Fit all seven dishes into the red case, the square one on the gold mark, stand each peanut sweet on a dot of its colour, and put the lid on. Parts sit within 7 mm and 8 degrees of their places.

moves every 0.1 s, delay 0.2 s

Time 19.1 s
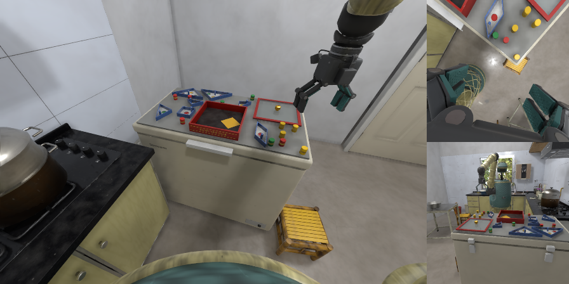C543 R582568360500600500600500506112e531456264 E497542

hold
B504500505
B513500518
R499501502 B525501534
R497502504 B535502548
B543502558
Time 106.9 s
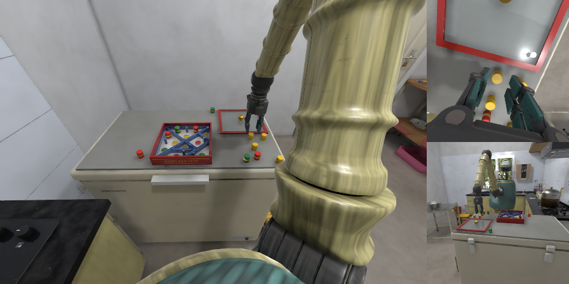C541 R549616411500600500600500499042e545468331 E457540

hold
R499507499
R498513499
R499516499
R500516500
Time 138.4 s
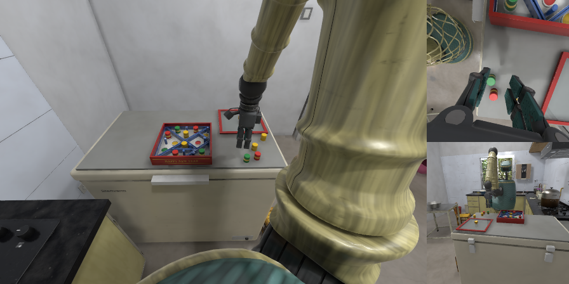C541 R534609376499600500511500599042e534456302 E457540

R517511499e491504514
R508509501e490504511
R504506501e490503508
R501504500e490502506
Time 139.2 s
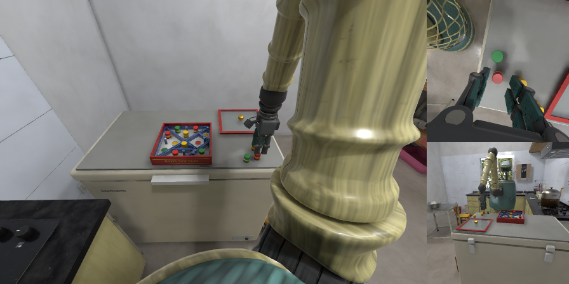C541 R550616375500600501501499600042e532458310 E457540

R500514499499500499500
R500517500
R500517500
R500513499
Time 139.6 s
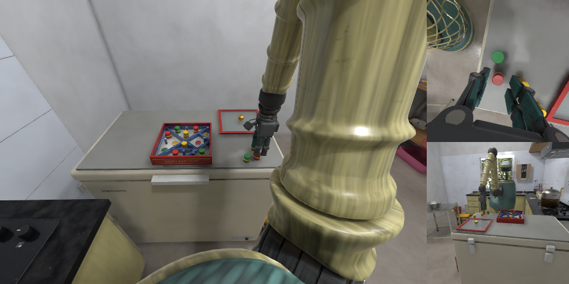C541 R550619375500600500501500600042e532459313 E457540

R500508499
hold
hold
R500500499501500500480
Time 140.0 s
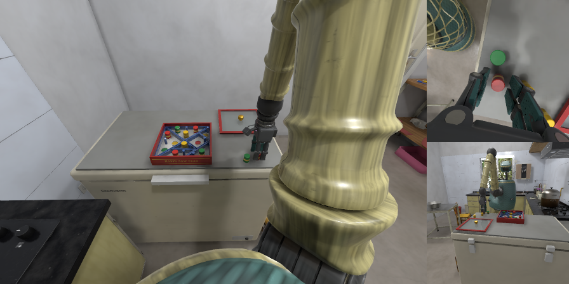C541 R550625375501600500501500600042e533462319 E457540

hold
hold
R499499500
hold
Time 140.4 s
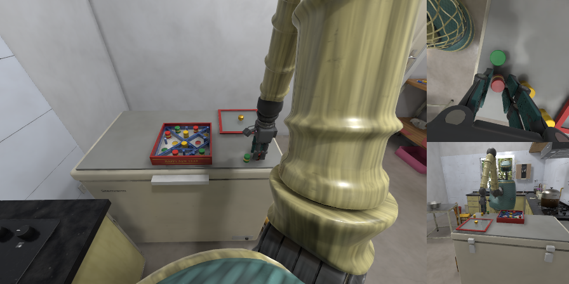C541 R550625375501600500501500600024e534462319 E457540

hold
hold
R500487499
R499472500
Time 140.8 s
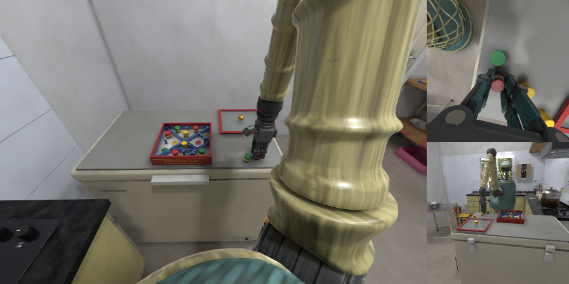C541 R550625375501600500501500600024e534462319 E457540

R496460500e478488465
R489456503e455493464
R470464511e432503475
R453477517499500500500e433509486
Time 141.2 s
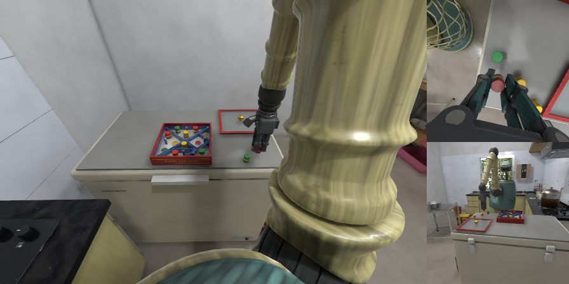C541 R547610376500600501501499600024e523457305 E457540

R443489521e450511495
R442497520e462511500
R442501520e467512503
R441502521e469513503
